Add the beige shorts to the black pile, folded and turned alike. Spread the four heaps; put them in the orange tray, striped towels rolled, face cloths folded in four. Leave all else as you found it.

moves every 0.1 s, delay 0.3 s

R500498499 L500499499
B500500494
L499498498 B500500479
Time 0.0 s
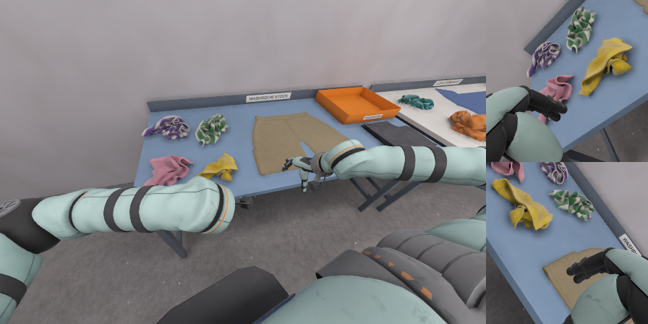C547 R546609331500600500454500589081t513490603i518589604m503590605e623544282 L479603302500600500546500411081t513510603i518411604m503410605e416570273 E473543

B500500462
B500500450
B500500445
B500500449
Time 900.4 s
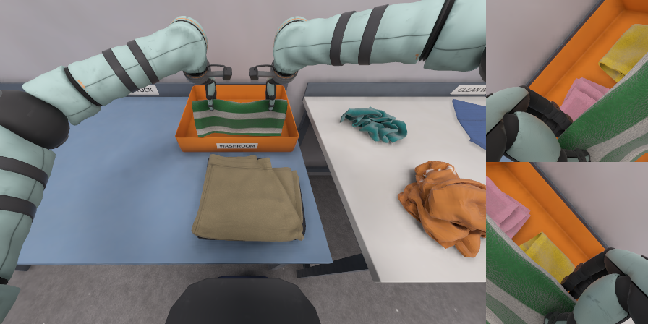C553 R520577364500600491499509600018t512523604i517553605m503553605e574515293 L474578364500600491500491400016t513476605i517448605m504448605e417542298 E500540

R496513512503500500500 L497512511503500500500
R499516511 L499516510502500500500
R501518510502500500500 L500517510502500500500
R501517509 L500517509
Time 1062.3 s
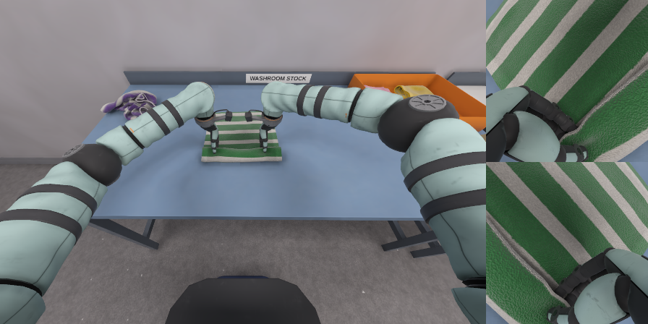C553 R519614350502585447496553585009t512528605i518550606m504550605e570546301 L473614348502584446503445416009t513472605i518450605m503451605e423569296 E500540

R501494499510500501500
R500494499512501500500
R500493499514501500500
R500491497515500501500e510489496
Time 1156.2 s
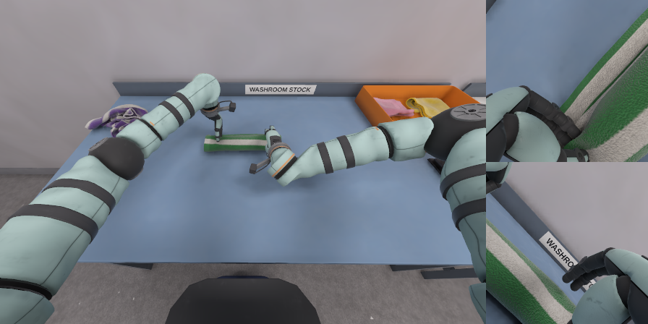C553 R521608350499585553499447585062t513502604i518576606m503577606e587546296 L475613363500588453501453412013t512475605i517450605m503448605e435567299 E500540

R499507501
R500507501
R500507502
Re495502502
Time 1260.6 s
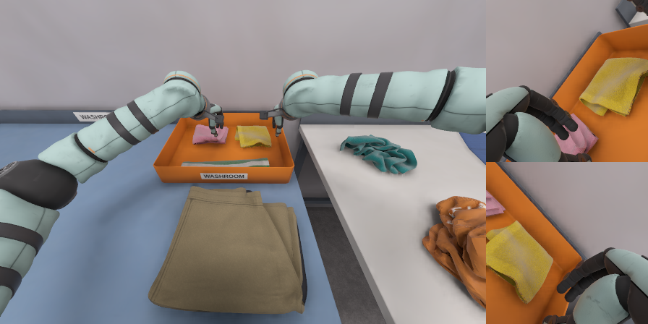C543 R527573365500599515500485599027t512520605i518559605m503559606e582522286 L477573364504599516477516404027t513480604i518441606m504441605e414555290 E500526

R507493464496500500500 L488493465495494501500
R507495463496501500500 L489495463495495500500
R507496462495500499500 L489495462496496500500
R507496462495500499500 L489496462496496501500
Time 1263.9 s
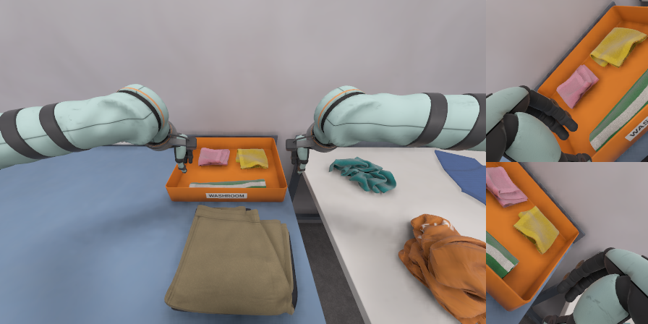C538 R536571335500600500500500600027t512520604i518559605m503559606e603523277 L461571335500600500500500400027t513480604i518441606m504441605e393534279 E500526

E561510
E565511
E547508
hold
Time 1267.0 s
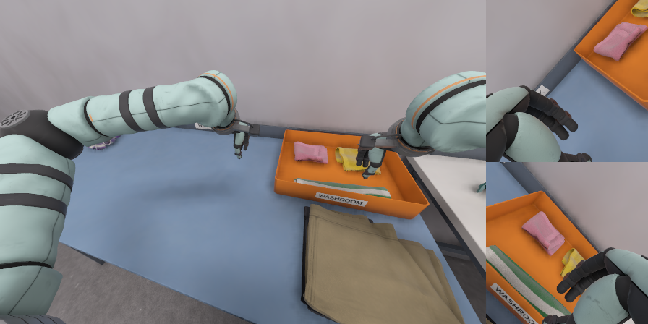C540 R565570320500600500529500596027t512520605i518559605m503559606e613522245 L493570342500600500471500404027t513480604i518441606m504441605e412533308 E517529

R498498499 B499565500
B499567500
B499569500
B499570500
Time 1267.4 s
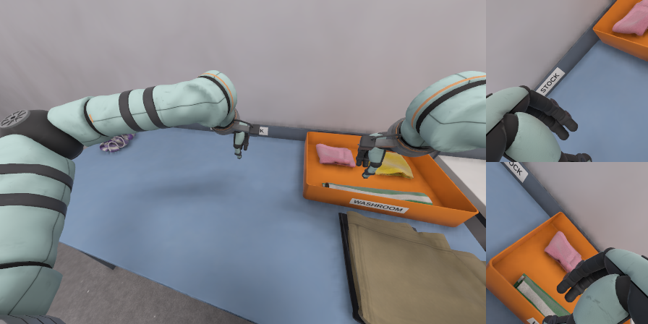C540 R565570320500600500529500596027t512520605i518559605m503559606e613522245 L493570342500600500471500404027t513480604i518441606m504441605e412533308 E517529

B499571500
B500572500
B500573500
B499574500
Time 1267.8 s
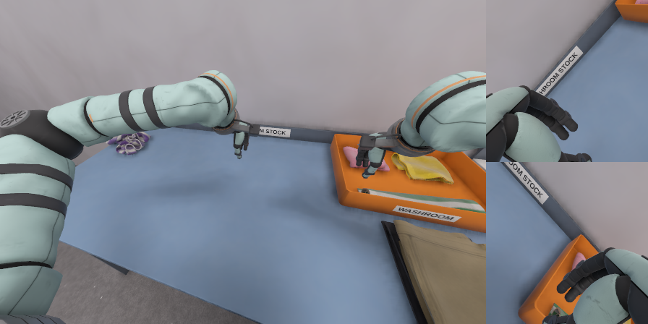C540 R565570320500600500529500596027t512520605i518559605m503559606e613522245 L493570342500600500471500404027t513480604i518441606m504441605e412533308 E517529

B499574500
B499574500
B499574500
B499574500
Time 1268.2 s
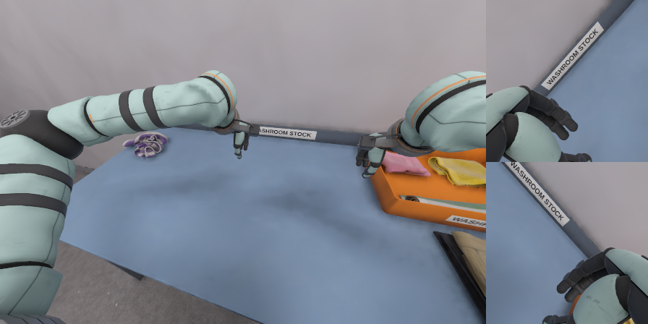C540 R565570320500600500529500596027t512520605i518559605m503559606e609522246 L493570342500600500471500404027t513480604i518441606m504441605e408533309 E517529

B499574500
B499574499
B499572499
B499571500
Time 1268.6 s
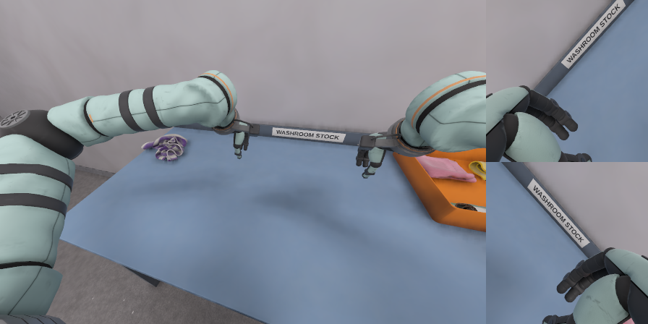C540 R565570320500600500529500596027t512520605i518559605m503559606e613522245 L493570342500600500471500404027t513480604i518441606m504441605e413533308 E517529

B500571500
B500569500
B499568500
B499566500
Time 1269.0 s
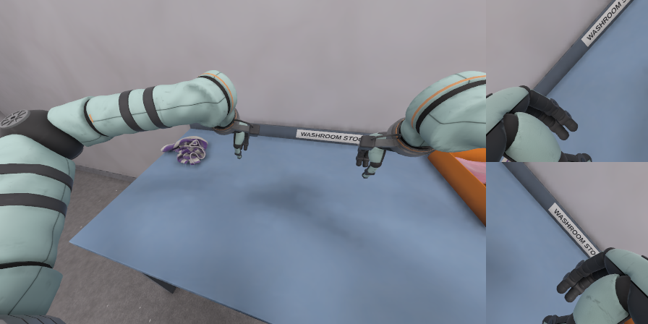C540 R565570320500600500529500596027t512520605i518559605m503559606e614522245 L494570342500600500471500404027t513480604i518441606m504441605e413533308 E517529

B499564500
L501498498 B499563500
B499561500
B500558500
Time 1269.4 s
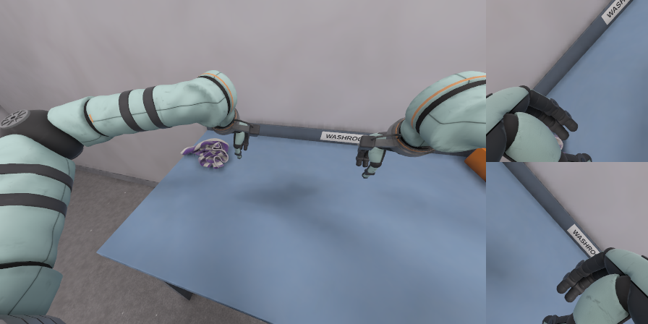C540 R566570320500600500529500596027t512520605i518559605m503559606e614522245 L494570342500600500471500404027t513480604i518441606m504441605e413533308 E517529

B500555500
B499553500
B499551500
B500548499
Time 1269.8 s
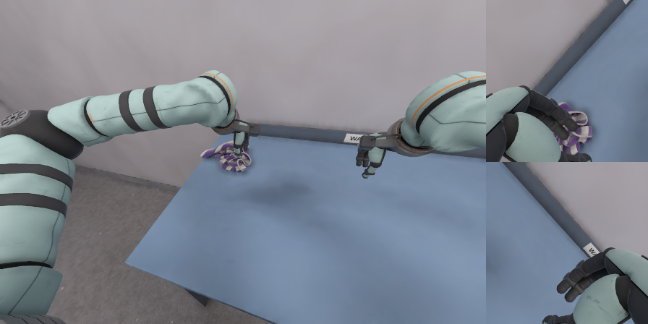C540 R566570320500600500529500596027t512520605i518559605m503559606e614522245 L494570342500600500471500404027t513480604i518441606m504441605e413533308 E517529

B500544499
B499541500
B499539500
B500535500
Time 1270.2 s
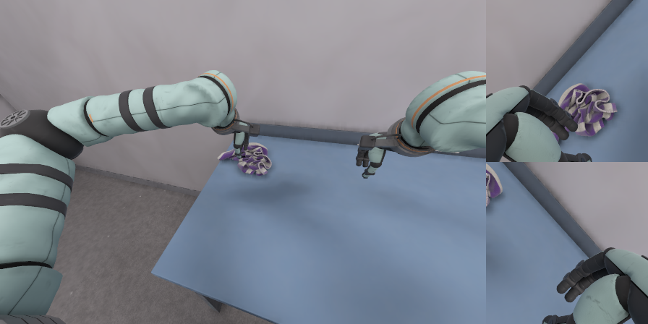C540 R566570320500600500529500596027t512520605i518559605m503559606e614522245 L494570342500600500471500404027t513480604i518441606m504441605e413533308 E517529

B500532500
B499529500
B499525500
B500521500
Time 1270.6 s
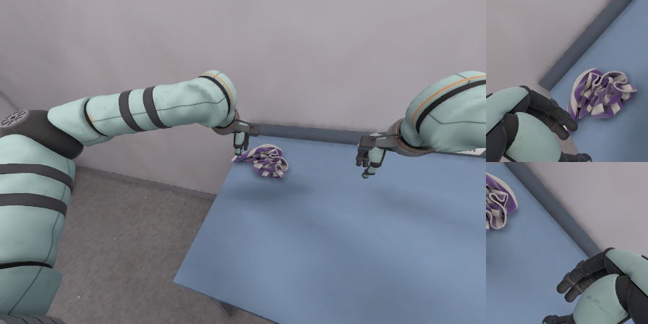C540 R566570320500600500529500596027t512520605i518559605m503559606e614522245 L494570342500600500471500404027t513480604i518441606m504441605e413533308 E517529

B500518500
B500514500
B500510500
B500507500
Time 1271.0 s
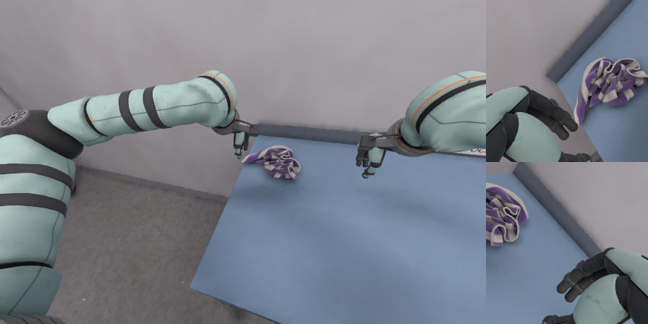C540 R566570320500600500529500596027t512520605i518559605m503559606e614522245 L494570342500600500471500404027t513480604i518441606m504441605e413533308 E517529

hold
hold
hold
E495500
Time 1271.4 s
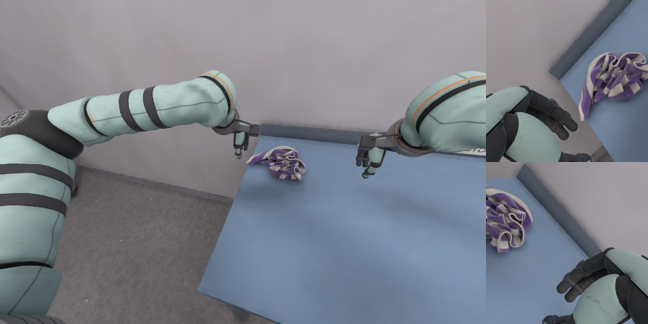C540 R566570320500600500529500596027t512520605i518559605m503559606e614522245 L494570342500600500471500404027t513480604i518441606m504441605e413533308 E517529

E478500
E458500
E449500
E459500
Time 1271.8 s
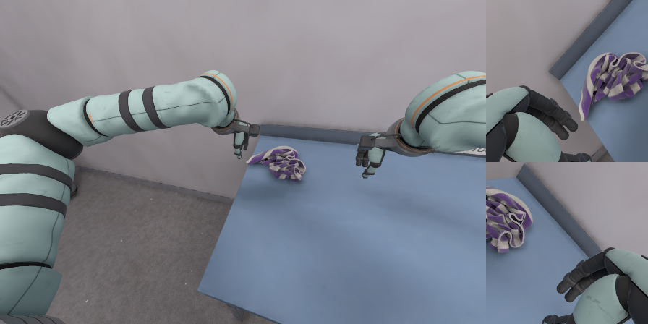C540 R565570320500600500528500596027t512520605i518559605m503559606e613522246 L493570342500600500472500404027t513480604i518441606m504441605e412533308 E517529

hold
hold
hold
hold
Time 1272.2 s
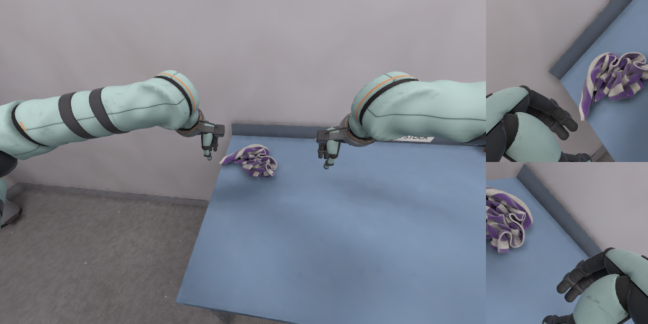C541 R547570330500600500511500599027t512520605i518559605m503559606e608522266 L473570339500600500489500401027t513480604i518441606m504441605e399533291 E506529

hold
hold
R506499497501500500500 L513508504504499500500
R512500495502500500500 L525518509508499500500
R515501495502500500500 L530521511509499500500
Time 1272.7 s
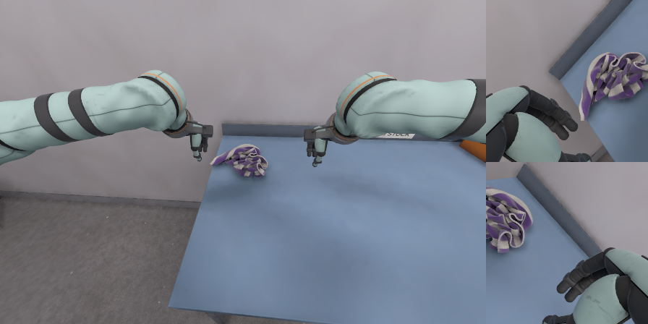C541 R544570332500600500507500600027t512520605i518559605m503559606e607522269 L469570338500600500493500400027t513480604i518441606m504441605e397533288 E505529

R515501495502500500500 L530521511510498499500
R515500495502500500500 L529521511510498499500
R514500495503500499500 L529521511510499499500
R513500495503500499500 L528522511510499499500
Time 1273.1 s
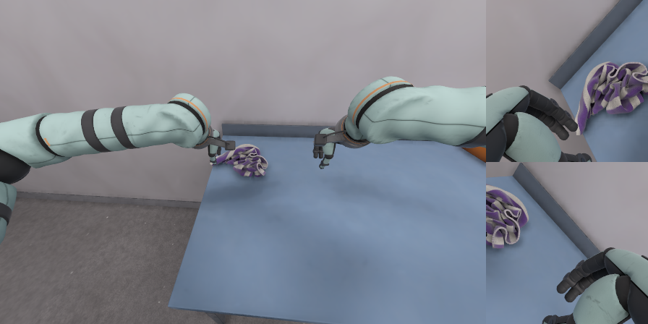C541 R549571331500600503507497600027t512520605i518559605m503559606e610523266 L479577343500599510495510401027t513480604i518441606m504441605e404537293 E505529

R513501495502500500500 L529522511510499499500
R514501495502500500500 L529521511510499500500
R514500495 L528522511510498500500
R512500494502500500500 L525522511510498499500
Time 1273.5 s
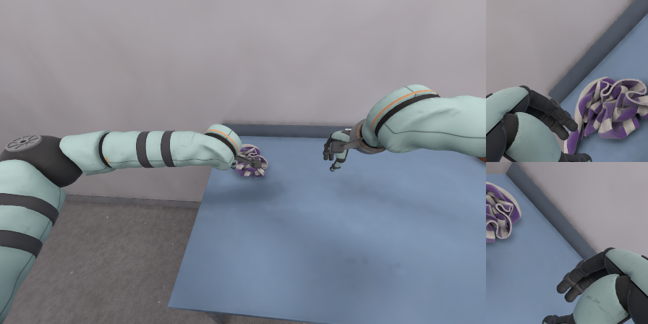C541 R555572329500600507507493600027t512520605i518559605m503559606e615524261 L492588349500597524497524403027t513480604i518441606m504441605e416545300 E505529

R510501494503500500500 L520522511509499499500
R510501495503500499500 L518521511509499500500
R509501495503500499500 L518522511510499500500e526518500
R510501495503500500500 L518522511510499500500e527517499
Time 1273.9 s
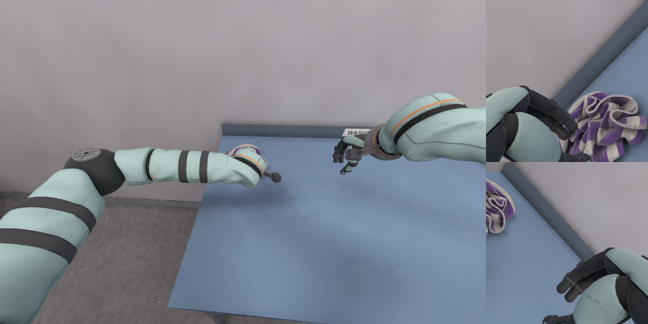C541 R561573327500600510507490599027t512520605i518559605m503559606e619526255 L504598355500593537499537407027t513480604i518441606m504441605e429555304 E505529

R510501495503500500500 L518522511509498500500e528519498
R510502495502500500500 L519522511509498499500e529520496
R509501496502500500500 L517521511509499499500e528518494
R505500496 L510515508
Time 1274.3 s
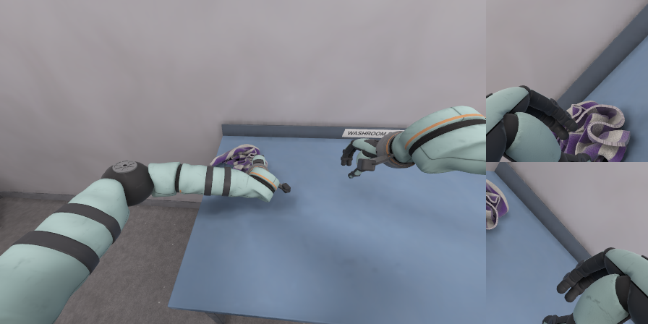C541 R566574326501599515507485599027t512520605i518559605m503559606e622527250 L512608361498587549501549413027t513480604i518441606m504441605e440563304 E505529

R502499497 L502510504502500500500
R501499498 L498508502
L498507502
R500499498 L499507502
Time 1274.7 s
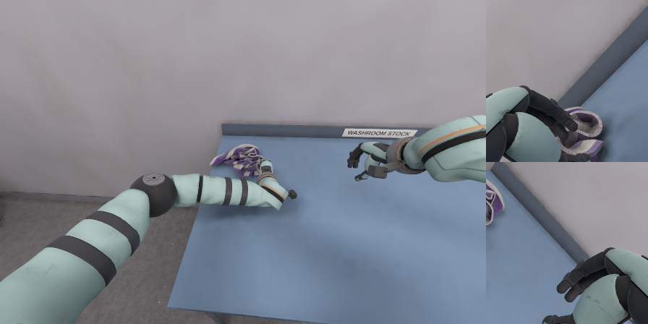C541 R569575324501599517507483598027t512520605i518559605m503559606e624528245 L518616365498582557503557418027t513480604i518441606m504441605e450570302 E505529

R501499498 L500507502
hold
hold
R499498499
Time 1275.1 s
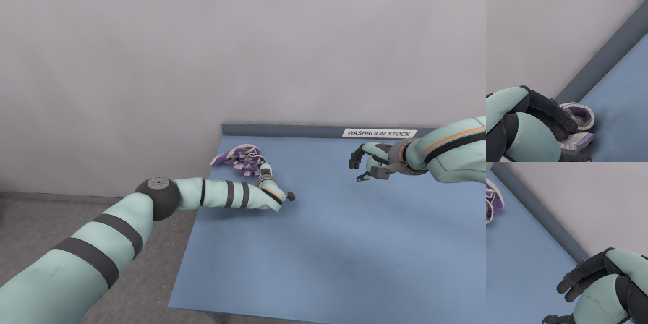C541 R570575324501599517507483598027t512520605i518559605m503559606e625529244 L518620367498582557503557418027t513480604i518441606m504441605e452572301 E505529

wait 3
R498498499 L498499499
R497498500 L497499500
hold
hold
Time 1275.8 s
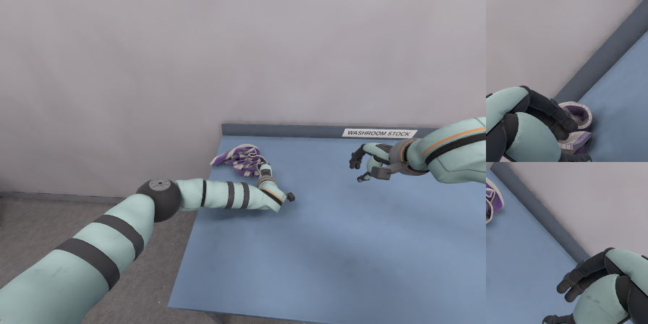C541 R571575324501599517507483598027t512520605i518559605m503559606e625529244 L518621367498582557503557418027t513480604i518441606m504441605e453573301 E505529

hold
L499498501
L499498503
L499499504
L499499504
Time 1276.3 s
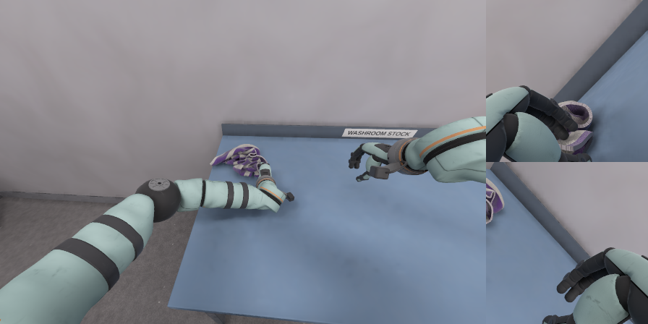C541 R570575324501599517507483598027t512520605i518559605m503559606e625529244 L518621367498582557503557418027t513480604i518441606m504441605e452573301 E505529

L499498504
L499498503
L499498503
L498498504
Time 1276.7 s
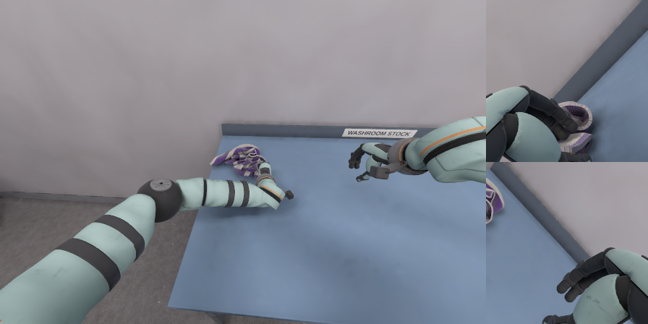C541 R570575324501599517507483598027t512520605i518559605m503559606e625529244 L518621370498582557503557418027t513480604i518441606m504441605e453572301 E505529

hold
hold
hold
Lt500496500i500507499m500504500
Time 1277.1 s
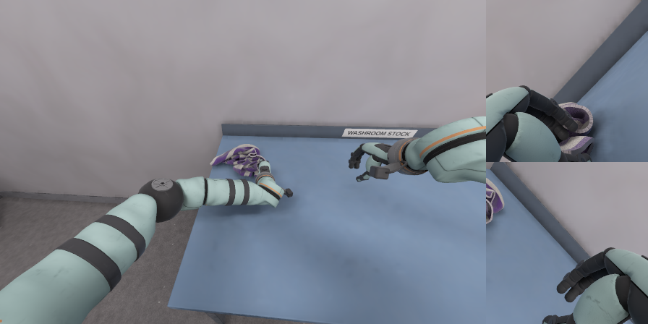C541 R570575324501599517507483598027t512520605i518559605m503559606e625529244 L518621372498582557503557418027t513480604i518441606m504441605e454572301 E505529

L499498499
Lt500496500m500504500
Lt500496500i500504500m500504500
Lt500496500i500504500m500504500
Lm500504500
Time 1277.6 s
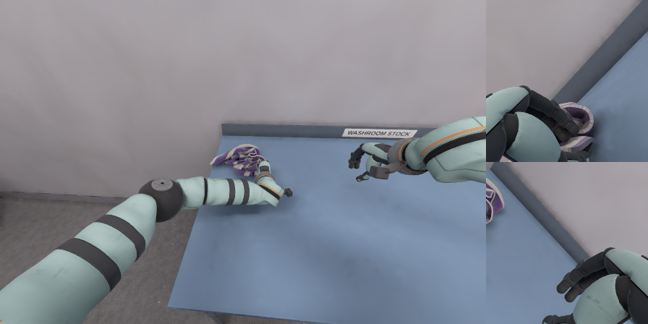C541 R570575324501599517507483598027t512520605i518559605m503559606e625529244 L518621372498582557503557418019t513477604i518447605m504444605e454572301 E505529

Lt500496500i500504500m500505500
Lt500496500i500504500m500505500
Lt500496500i500504500m500505500
Lt500496500i500505500m500505500
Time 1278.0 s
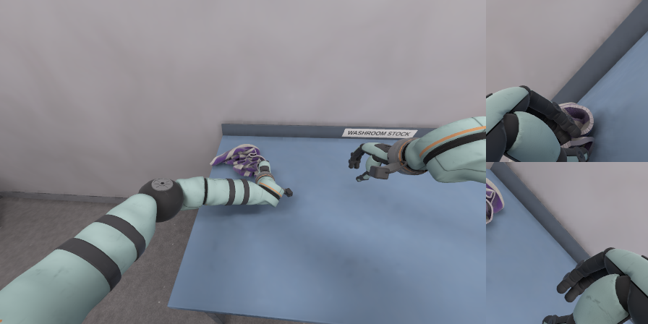C541 R570575324501599517507483598027t512520605i518559605m503559606e625529244 L518621372498582557503557418011t513473604i518451605m504449605e454572301 E505529

Lt500496500i500504500m500505500
Lt500496500i500505500m500505500
Lt500494500i500506499m500505500
Lt500493499m500506499
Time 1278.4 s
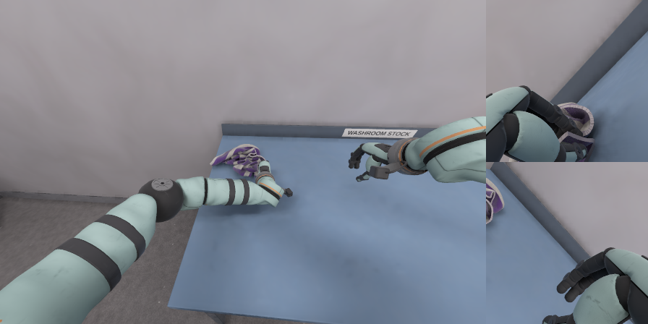C541 R570575324501599517507483598027t512520605i518559605m503559606e625529244 L518621372498582557503557418002t513470605i518455606m504454605e454572301 E505529

Lt500495499i499503499m500502499
Lt501479492i497513495m501508496
Lt504465483i496521489m501513493
Lt506457474i495527484m501516491
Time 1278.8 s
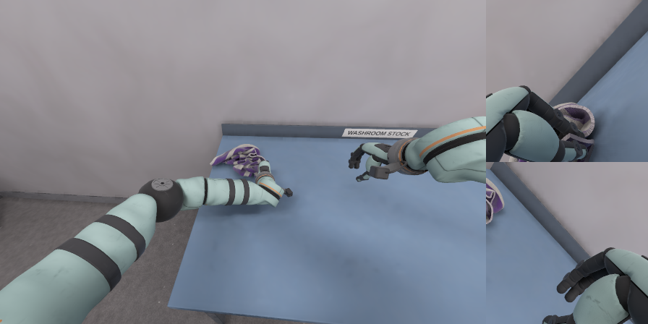C541 R570575324501599517507483598027t512520605i518559605m503559606e625529244 L518621372498582557503557418000t513470606i519458606m503458606e454572301 E505529

Lt506459474i494523486
Li495524485
hold
Li496525484m501515491
Lt507460475
